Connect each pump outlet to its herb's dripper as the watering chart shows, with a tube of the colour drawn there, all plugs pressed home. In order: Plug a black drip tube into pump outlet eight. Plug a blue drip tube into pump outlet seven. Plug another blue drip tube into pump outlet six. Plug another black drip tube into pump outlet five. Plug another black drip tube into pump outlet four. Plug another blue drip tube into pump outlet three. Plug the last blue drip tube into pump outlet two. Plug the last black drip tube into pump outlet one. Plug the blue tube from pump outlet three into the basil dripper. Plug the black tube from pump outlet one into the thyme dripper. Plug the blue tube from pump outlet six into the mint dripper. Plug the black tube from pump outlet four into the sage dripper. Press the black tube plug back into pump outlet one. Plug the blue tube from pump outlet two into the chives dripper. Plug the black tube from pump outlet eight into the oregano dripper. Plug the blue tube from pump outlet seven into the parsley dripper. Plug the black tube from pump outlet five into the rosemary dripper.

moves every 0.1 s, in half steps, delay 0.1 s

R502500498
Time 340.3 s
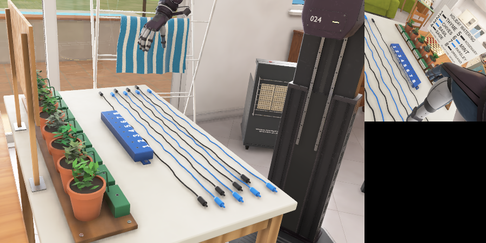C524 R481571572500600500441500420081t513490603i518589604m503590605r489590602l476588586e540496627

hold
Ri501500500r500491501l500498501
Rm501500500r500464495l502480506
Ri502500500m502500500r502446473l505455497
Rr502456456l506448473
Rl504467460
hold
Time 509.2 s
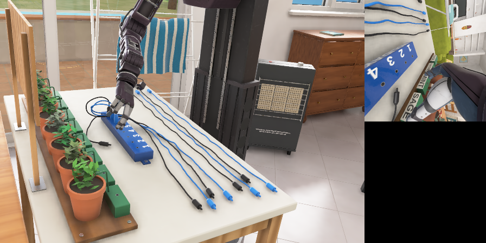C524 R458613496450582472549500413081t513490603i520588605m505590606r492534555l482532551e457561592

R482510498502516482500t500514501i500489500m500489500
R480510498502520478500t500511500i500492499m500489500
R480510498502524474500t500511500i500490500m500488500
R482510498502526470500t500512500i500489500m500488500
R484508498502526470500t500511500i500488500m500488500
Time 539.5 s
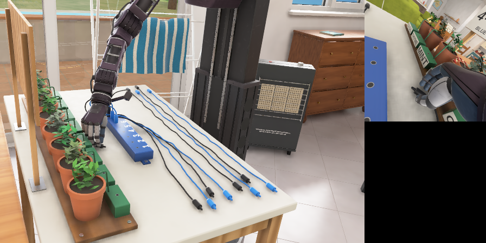C524 R447630491507599487477489403015t513526605i520553605m506553606r491533555l482532550e453554574

Rt501511497i499496499m499494498r500501500l500501499
Rt500501500i500499500m499500500r500501501l500501500
hold
Rt499496501m500503501r500502503l500500501
hold
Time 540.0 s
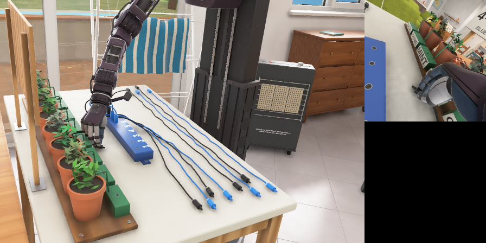C524 R447630491507599488477490403007t513530604i520550605m505548605r492532553l482533550e453554574

R500520506508500492500m500503501r500502503
R500514506m500503501
R498502504m500503501
R496490504r500502503
R494472504r500502503
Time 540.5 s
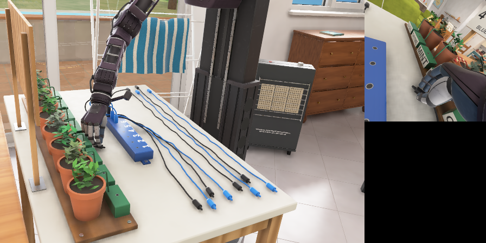C524 R447630492508599489477491403010t512528604i520551605m505551605r491533554l482533550e453555575

R492456502
R494448502r500500499
R498452502m500499500
R498464502e478486512
R500484500r500499499
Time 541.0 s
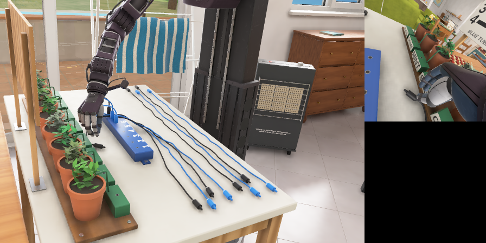C524 R445621492510599491477494403011t512528604i520551605m505552606r491535556l482533550e447552580

hold
hold
hold
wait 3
R504498500
hold
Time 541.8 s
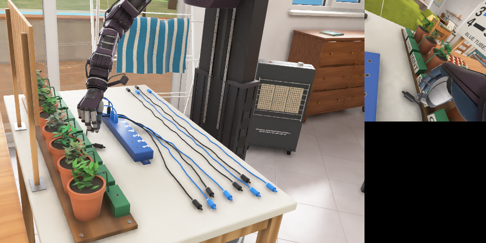C524 R445619492511599491477494403010t512528604i520551605m505551606r492534555l482533550e446551581

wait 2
Rt504502500i500504501
Rt522510497i502518502m500512503r500500504l501500501
Rt538525487i503547494m500540503r499508529l500499511
R502500500t538538474i502559480m499563491r495543545l494517533
Rt519545465i500547478m498561480r494579527l484552532
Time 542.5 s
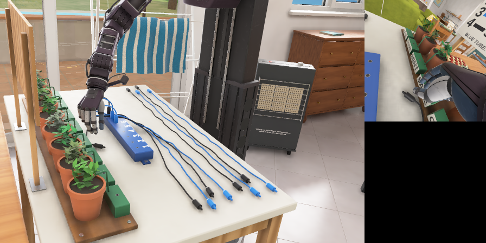C524 R445618493511599491477494403024t542542599i523582605m506576611r491534573l482532557e446551581

Rt496539468m498537480r495575502l483566511
Rt492522481i500508493m499515487r498549482
Rt494507495i499499501m500503497r500517488l496522489
Rt499494505i494481514m499484510r500498501
Rt495482511i491454523m499444515r502459516l499496500
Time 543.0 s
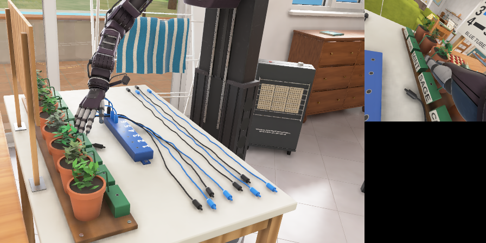C524 R446618494511599491476493403023t550585564i522616587m504625590r486619585l469590583e446552581

Rt485470510i494434517m501418489r504425499l506457503
Rt475463501i498445507m502433465r506426468l512440483
Rt475469494i500469499m504466459r505456459l511455466
Rt483479493l508481468
Rt493491496i500496499
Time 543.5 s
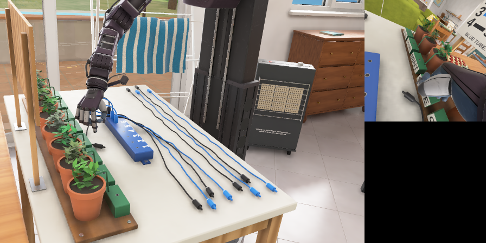C524 R445619493510599491477494403000t527548572i514547607m505538571r491535568l478535567e446551581

Rt497498498m500500498r500500495l501500495
R504506494t498498499i501495499r500500496l500500498
R508516486500498502500
R512518484500492508500i500497499l500500499
R510512490500484518500r500500499
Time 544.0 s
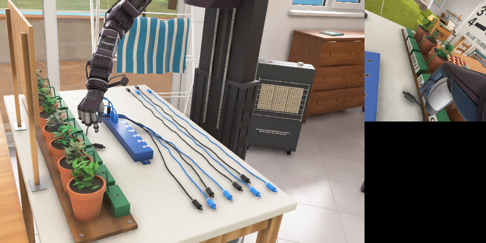C524 R445620491510599491477494403000t518538567i515541605m505537563r492534556l481532551e447551579

R508506496498478524500
R506502498498474528500
R506502500498474528500
R504502498498474528500
R504504500498474528500
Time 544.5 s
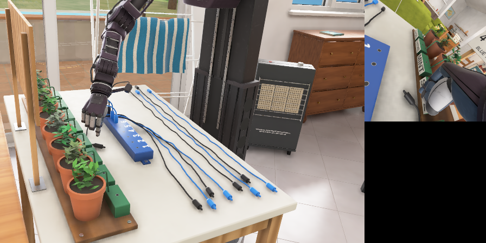C524 R446622490492599490497490401000t518537567i514540605m505537563r492534555l481532550e448552577

R504502500498474528500
R506502502500474528500
R506502500500474528500
R506502500498474528500
R506504500498474528500
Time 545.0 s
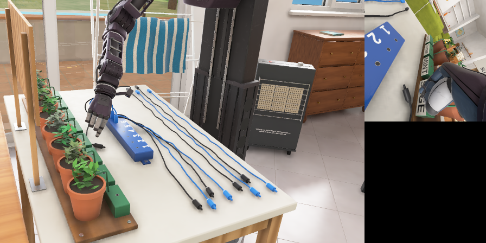C524 R446623490471595485522491403000t518537567i514540605m505537563r492534555l481532550e448552578

R504504502498474530500
R504504500498474528500
R504506500498476526500
R502512498500480522500
R502518498500488514500
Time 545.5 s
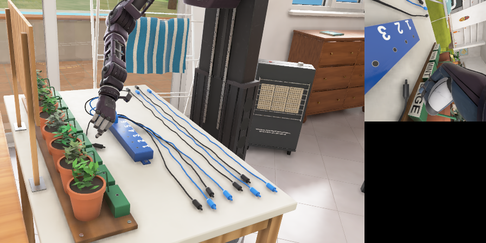C524 R446624490453584474546498411000t518537567i514540605m505537563r492534555l481532550e449553578

R500522496
R500518496
hold
R502502500
hold
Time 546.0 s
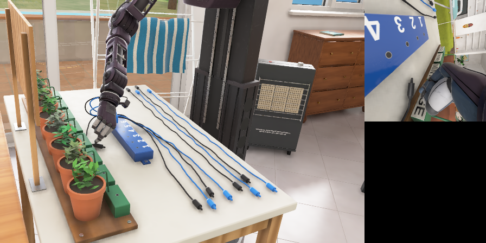C524 R446627489450582472549500413000t518537567i514540605m505537563r492534555l481532550e451554576

hold
R502508498
R502516498
R502518500500498500500
R502516502
R506512508
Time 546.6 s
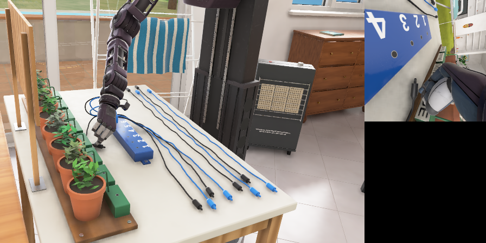C524 R446630489451582472550500413000t518537567i514540605m505537563r492534555l481532550e453554575

R512510514
R512506518
R512502518
R512500516
R512498514
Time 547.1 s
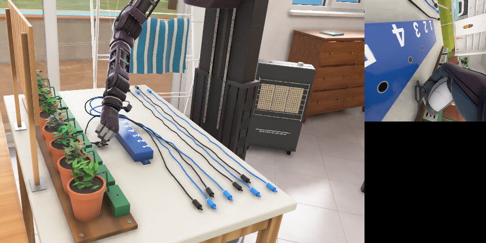C524 R448632492451582472550500413000t518537567i514540605m505537563r492534555l481532550e454556578

R506490506
R500478498
R500452498
R508428504
R530418518
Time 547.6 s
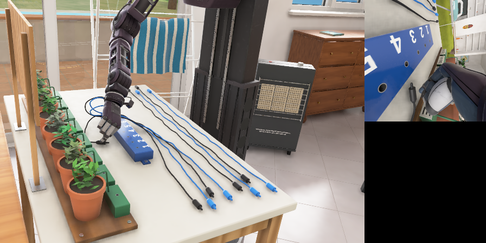C524 R449627494451582472550500413000t518537567i514540605m505537563r492534555l481532550e451555582

R548424526e472488540
R540450522e484494526
R518480508
hold
R502500498
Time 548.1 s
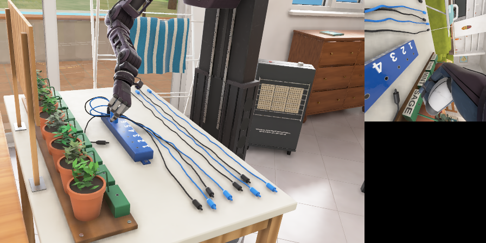C524 R456613498451582472550500413000t518537567i514540605m505537563r492534555l481532550e445553589

hold
hold
Rt500500502i500503501
Rt499498515i499515503m499501509
Rt497484532i501531503m499509527
Rt496464534i504539500m499533539l501500500
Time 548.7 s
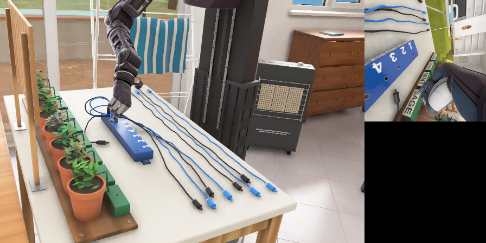C524 R456613498451582472550500413000t517537571i514544606m505537564r492534555l481532550e445553589

Rt496456521i504535497m501550532
Rt498467506i505521496m501540515
Rm501524502
Rt500493498m500509499
Rt500497499m500505500
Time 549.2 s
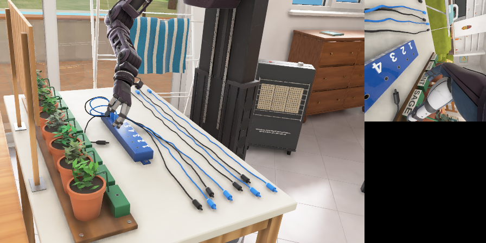C524 R456613498451582472550500413081t513492604i520589604m505586605r492534555l482532550e445553589

hold
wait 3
Rt500502501i500499501m500499500
R496502498504504494500t500517501i500485501m500488500
R490506496506508488500
R486506494510510480500t500513500m500488500
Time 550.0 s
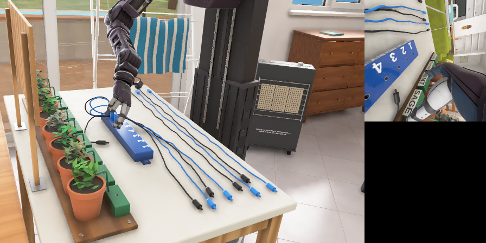C524 R455613498452584474548500412071t513498605i520580606m505583605r492533555l482532550e444552588

R484506496512512474500t500510500i500491500m500488500
R484506496514516470500t500514500i500488500m500488500
R486506496514518468500t500515500i500488500m500488500
R486504494512518468500t500512500i500488500m500488500
R486504496510518468500t500503500i500494500m500488500
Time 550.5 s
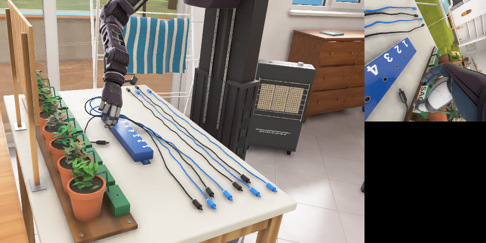C524 R452615498469594486538499408036t513517605i520564606m505567605r492533555l482532550e441548584

R486504498508520468500t500503500i500494500m500495500
R486504498506520468500t500500499i500498500m500498500
R486506498504520466500t501511497i499493498m500496498r500500499l500500499
R484506498502520466500t500502500i500498500m500498500r500501500l500501500
R482508498500518470500t501512497i499493498m500494498r500500499l500501499
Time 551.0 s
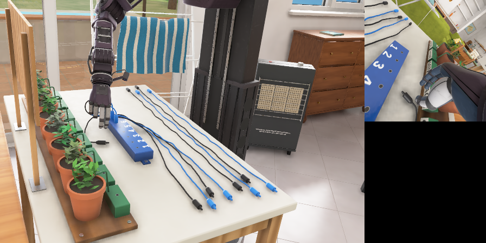C524 R449617497499600496520497402016t513526603i519554605m505555604r492534555l482532550e437543580

R480508498500514476500t502521491i499488496m500489495r500500498l501500498
R480510498500508486500t500496501i500502500m500501500r500500501l500500501
R482510496m500505502l500500501
R490506498500502500500
hold
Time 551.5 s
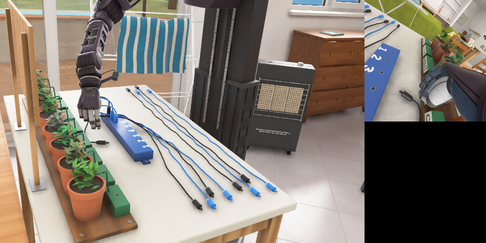C524 R444619497512599495511494401009t513530603i519552604m505552604r492534555l482533550e438543578

hold
hold
R512514500
R520528502e514510490
R526540502
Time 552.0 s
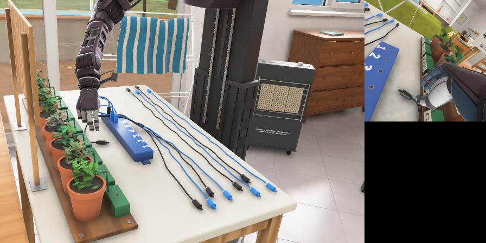C524 R444620497512599495510494401019t513524604i519554605m505555605r492534556l482533550e438543578

R522544502500498500500
R516544500
R508536500
R504528500
R502518500
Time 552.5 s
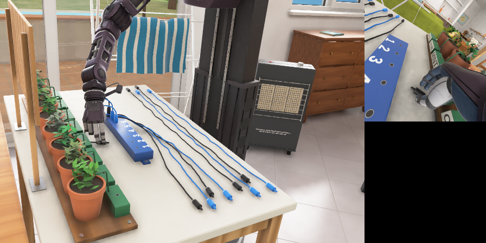C524 R448631497513599496511494401019t513524604i519554605m505555605r492534556l482533550e447550574

R502510500
Rt499500500
hold
hold
Rt499504500i500497500m500496500
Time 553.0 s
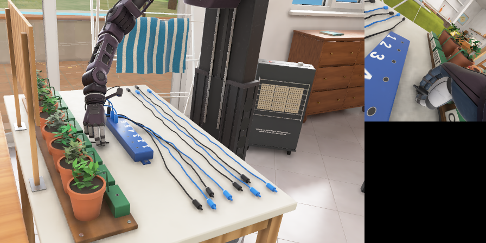C524 R448632497512599496511494401018t513524604i519554605m505555605r492534556l482533550e448550573

hold
Ri500497500m500496500
Rt499504499i500499500m500499500
Rt501518494i499493498m500493497r500500498l500500499
Rt503533484i498485494m499485492l500500498
